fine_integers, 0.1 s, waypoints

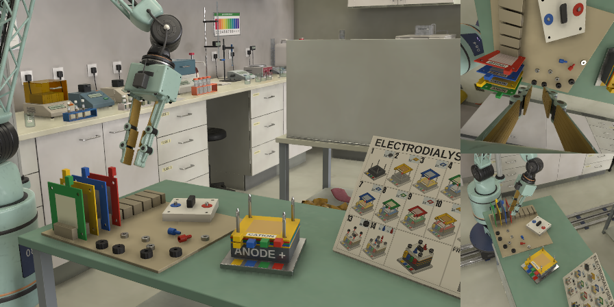R 545 -156 1068, -19 -40 -90, 93 -36 -4, 32. Base. Camera 1005 -1465 1397, -15 96 -23, 99 15 -3
54457,-15579,106759,23509,16246,-5764,3163,0,0,0

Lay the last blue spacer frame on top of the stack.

48796,-10759,108081,22445,14731,-8338,3170,-10,-8,4
